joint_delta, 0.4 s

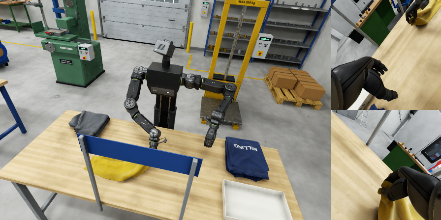R joints 62 2 -89 60 20 -57 75, 622 66 98, 14 2 -99, 99 8 14, 0, tips 14 39 101, 18 51 105, 4 51 105, -11 47 102, -23 48 92. L joints 66 89 -79 111 80 -49 9, 447 408 222, -13 4 -99, -96 25 14, 56, tips 13 -5 105, 18 -74 105, 3 -73 106, -10 -74 102, -23 -75 92. Torso joints 845. Base. Camera 1437 250 1155, -80 -13 -58, -21 98 7

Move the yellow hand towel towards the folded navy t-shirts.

R500500500498501501499500t501513494i499490496m500495498r500500501l500501500 L500498500499499499501501t500500500i500501500m500500500r500500500l500500500 B435594501
